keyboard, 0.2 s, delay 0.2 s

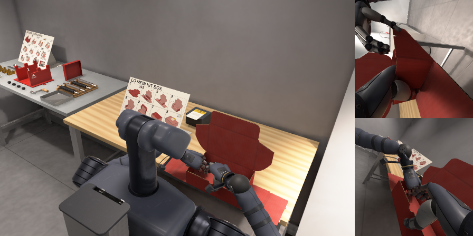R 160 813 896, -14 90 41, -29 -43 85, 66, tips 15 7 125, 21 88 126, 4 87 125, -12 88 122, -28 90 109. L 125 876 1049, 39 76 52, -80 1 60, 0, tips 15 -42 124, 21 -55 125, 4 -54 125, -13 -53 121, -28 -52 110. Base. Camera 1696, 1 50 87, 100 -2 0

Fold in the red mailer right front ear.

R> d32 f6 s26 i4 q1 j2 x1
